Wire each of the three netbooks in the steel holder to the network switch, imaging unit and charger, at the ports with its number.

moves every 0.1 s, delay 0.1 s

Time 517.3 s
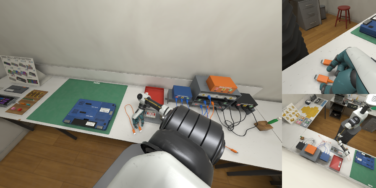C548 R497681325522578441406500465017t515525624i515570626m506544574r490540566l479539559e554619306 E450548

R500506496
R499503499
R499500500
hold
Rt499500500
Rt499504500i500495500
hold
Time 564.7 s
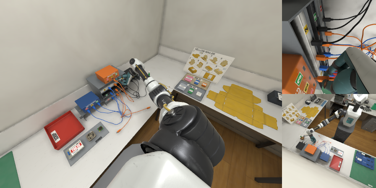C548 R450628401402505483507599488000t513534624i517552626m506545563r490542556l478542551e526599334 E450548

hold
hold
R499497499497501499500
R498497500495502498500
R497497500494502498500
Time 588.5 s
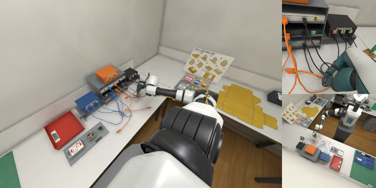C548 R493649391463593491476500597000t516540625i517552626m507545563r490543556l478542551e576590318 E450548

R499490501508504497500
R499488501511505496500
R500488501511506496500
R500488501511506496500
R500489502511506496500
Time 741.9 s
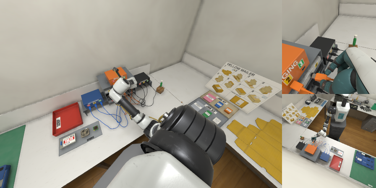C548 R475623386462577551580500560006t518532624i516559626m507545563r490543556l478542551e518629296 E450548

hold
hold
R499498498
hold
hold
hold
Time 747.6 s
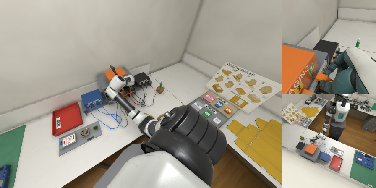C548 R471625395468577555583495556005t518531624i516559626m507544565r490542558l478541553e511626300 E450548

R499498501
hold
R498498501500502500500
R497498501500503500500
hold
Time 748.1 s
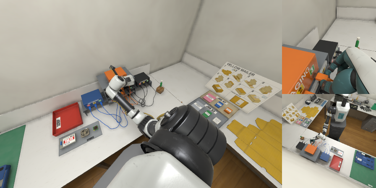C548 R470625396469577555584495554005t518531624i516559626m507544565r490543558l478541552e510626301 E450548

R498499500500501500500
Rt500509498i501490497m500500499l501501500
Rt500511497i502489496r500500499l500501499
Rt501512497i502487496m500501498
Rt501514496i502486495
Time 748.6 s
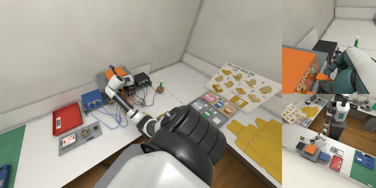C548 R470625397469577556585495553005t517532624i516559626m507544564r490543557l478542552e509625301 E450548

Rt501519494i503481493
R498499500500503500500t503529488i506471486m500499501l501500500
R497499502500506500500t504535483i507466481
R495498503500508500500t504536483i507465481m499500500
R494498503500508500500m500501499
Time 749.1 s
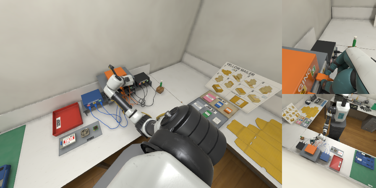C548 R470625397472577557588495548003t516533624i516558626m507544564r490542557l478542551e507625302 E450548

R494499504500508500500r499501499
R494499505500507500500
R494499505501505500500
R494500505501504500500
Rt509533484i508464480
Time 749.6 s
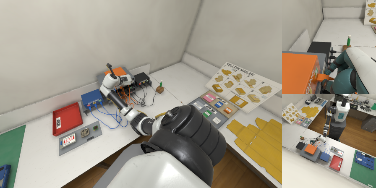C548 R468625399480577560593495538003t513534624i516559626m507545563r489543556l478542551e500622304 E450548

hold
hold
R499500502500493500500t510532485i508465481
R502500499500488500500t510530487i507467483
R504500497500486500500t510528488i507468484
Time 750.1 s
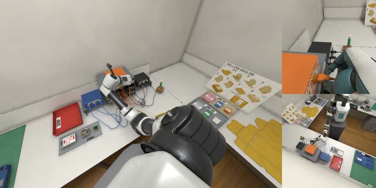C548 R468625399477577559591495541003t515534624i516559626m507545563r489543556l478542551e500622304 E450548

R504499496500489500500t507528488i506470485
R503499496500493500500t505527489
Ri506471486
Ri506472487
hold
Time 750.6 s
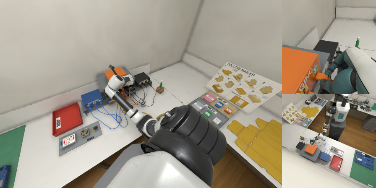C548 R470625397469577556585495553004t519533624i516558626m507545563r489543556l478542551e509625301 E450548

Rt502521492i504479491
R500498498t500507498i501492498
R500498499t500499500i500501500
Rt500497500i499503500
Rt500495500i499504500
R501495497t498491500i499511499m500498503r500498503l500499502
R502491494t497494500i499509499m500499504r500499503l501498506
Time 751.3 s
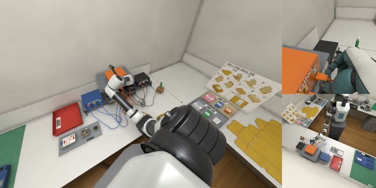C548 R469625398469577556585495553009t519529624i515561626m507545563r489543556l478542551e508625302 E450548

R505486490t497498500i500505500m499499507r500498506l500499504
R507482486i500501500m499500506r500499503
R508476484503500502500m500501504r500500502l500500502
R510472481507500504500t499495500i500504500m500500502r500500502
R513468477510500506500t500488500i500512500m500500502
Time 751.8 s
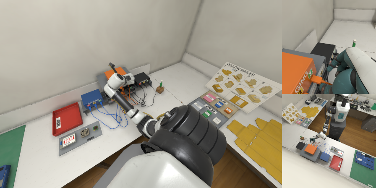C548 R472618393469576557585495553018t515524625i515570625m506544571r490541562l478540556e509626300 E450548

R515465475512500507500t500495500i500504500m500500502r500500502l501500502
R513468477511499507500t500487500i500512500m500500503r500500502
R510475482508499505500t500496500i500504500
R507483487505500503500t500485500i500515500l500499501
R505488491504500502500t500478498i500521498r500499501
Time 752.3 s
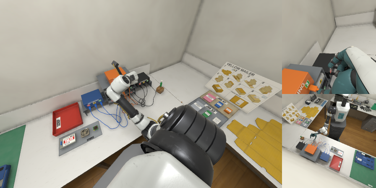C548 R478603383461561568585495553038t515511625i515583626m506544574r490541565l479540559e515629295 E450548

R502493495t500479498i500520498
hold
hold
hold
hold
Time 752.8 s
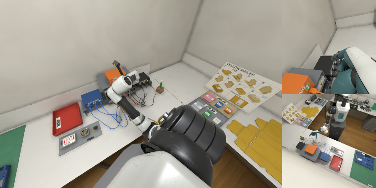C548 R480600381460558571585495553072t515488623i515606624m506544575r490540566l478539560e517630293 E450548

hold
hold
hold
hold
hold
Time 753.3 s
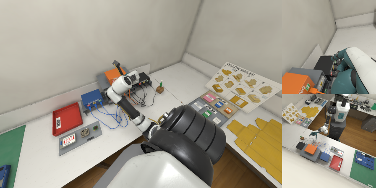C548 R480600381460558571585495553072t515488623i515606624m506544575r490540566l478539560e517630293 E450548

done
